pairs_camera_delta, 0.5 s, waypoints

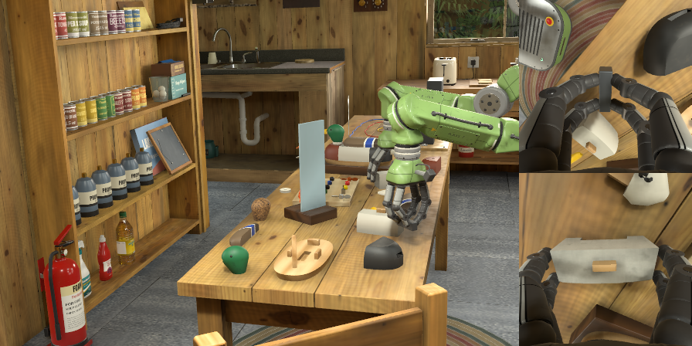R 426 7 2218, 4 97 23, -99 7 -13, 126, tips 18 -71 147, 18 71 147, -18 71 147, -18 -70 147. L 349 109 1649, 4 97 23, -90 14 -41, 9, tips 18 12 145, 18 -13 146, -18 -13 146, -18 12 146. Base. Camera 1375, -4 -97 -23

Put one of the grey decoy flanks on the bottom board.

R: position x=+1 y=+8 z=+2 rotation rx=+0.1 ry=-0.1 rz=+0.2 grip=-12 thumb thumb_x=+0 thumb_y=+8 thumb_z=+0 index index_x=+0 index_y=-8 index_z=+0 middle middle_x=+0 middle_y=-8 middle_z=+0 ring ring_x=+0 ring_y=+7 ring_z=+0 | L: position x=+0 y=-1 z=+0 grip=-9 thumb thumb_x=+0 thumb_y=-37 thumb_z=-26 index index_x=+0 index_y=+49 index_z=-42 middle middle_x=+0 middle_y=+50 middle_z=-43 ring ring_x=+0 ring_y=-50 ring_z=-43
